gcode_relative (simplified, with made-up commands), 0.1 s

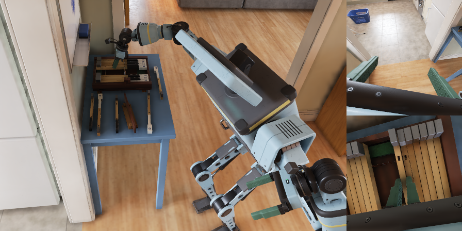R 413 -771 55, 34 -10 -94, -27 -96 0, 11. L 345 412 352, 76 -31 -57, -51 -83 -23, 110. Base. Camera 802 710 1095, -35 -64 -68, -91 42 8

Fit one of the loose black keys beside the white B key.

T1 G91 G1 X0.2 Y-0.2 Z-0.5 A0.0 B0.0 C0.0 S24.2
